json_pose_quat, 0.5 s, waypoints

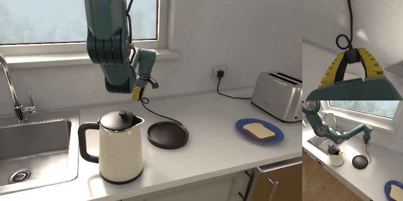R 404 211 997, 10 32 -94, -99 -9 -13, 32. Base. Camera -375 -362 1447, 76 48 -44, 54 -84 2
{"arm": {"position": [0.404, 0.211, 0.997], "rotation": [0.156, -0.734, 0.657, 0.073], "gripper": 0.032}, "base": [0.000, 0.000, 0.000]}

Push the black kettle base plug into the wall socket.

{"arm": {"rotation": [0.155, -0.734, 0.657, 0.073], "gripper": 0.004}, "base": [-0.072, 0.062, -0.128]}
